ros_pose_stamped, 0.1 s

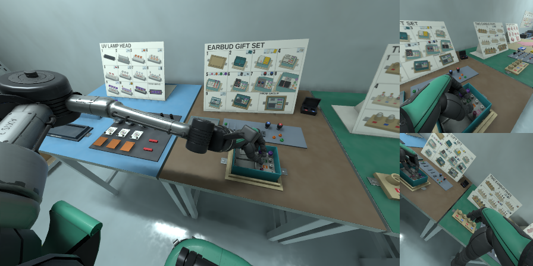R 302 -422 235, 0 0 -100, 98 21 0, 96, tips 15 -12 123, 21 106 124, 4 106 125, -13 107 122, -28 104 102. L 434 -35 75, -6 -61 -79, -97 23 -10, 4, tips 15 -33 124, 15 -60 126, 6 -44 74, -10 -40 66, -21 -39 60. Base. Camera 171 32 423, 62 30 -72, 36 -93 -8
right_pose: {position: {x: 0.3018, y: -0.4219, z: 0.2350}, orientation: {x: 0.627, y: 0.779, z: 0.000, w: 0.000}}
right_gripper: {position: 0.0960}
right_thumb: {thumb_x: 0.0151, thumb_y: -0.0121, thumb_z: 0.1231}
right_index: {index_x: 0.0211, index_y: 0.1057, index_z: 0.1242}
right_middle: {middle_x: 0.0040, middle_y: 0.1064, middle_z: 0.1253}
right_ring: {ring_x: -0.0125, ring_y: 0.1068, ring_z: 0.1216}
right_little: {little_x: -0.0281, little_y: 0.1044, little_z: 0.1022}
left_pose: {position: {x: 0.4341, y: -0.0347, z: 0.0751}, orientation: {x: 0.576, y: -0.752, z: 0.235, w: 0.220}}
left_gripper: {position: 0.0036}
left_thumb: {thumb_x: 0.0151, thumb_y: -0.0335, thumb_z: 0.1243}
left_index: {index_x: 0.0155, index_y: -0.0602, index_z: 0.1256}
left_middle: {middle_x: 0.0063, middle_y: -0.0439, middle_z: 0.0740}
left_ring: {ring_x: -0.0101, ring_y: -0.0402, ring_z: 0.0662}
left_little: {little_x: -0.0211, little_y: -0.0393, little_z: 0.0596}
base: {forward: 0.0000, left: 0.0000, turn_left: 0.000}

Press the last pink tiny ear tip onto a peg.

right_pose: {position: {x: 0.3020, y: -0.4219, z: 0.2349}, orientation: {x: 0.627, y: 0.779, z: 0.000, w: 0.000}}
right_thumb: {thumb_x: 0.0149, thumb_y: -0.0120, thumb_z: 0.1231}
right_index: {index_x: 0.0211, index_y: 0.1056, index_z: 0.1243}
right_middle: {middle_x: 0.0039, middle_y: 0.1063, middle_z: 0.1253}
right_ring: {ring_x: -0.0126, ring_y: 0.1067, ring_z: 0.1216}
right_little: {little_x: -0.0282, little_y: 0.1043, little_z: 0.1022}
left_pose: {position: {x: 0.4346, y: -0.0357, z: 0.0618}, orientation: {x: 0.576, y: -0.751, z: 0.235, w: 0.220}}
left_thumb: {thumb_x: 0.0152, thumb_y: -0.0333, thumb_z: 0.1244}
left_index: {index_x: 0.0154, index_y: -0.0610, index_z: 0.1257}
left_middle: {middle_x: 0.0063, middle_y: -0.0437, middle_z: 0.0740}
left_little: {little_x: -0.0208, little_y: -0.0393, little_z: 0.0597}
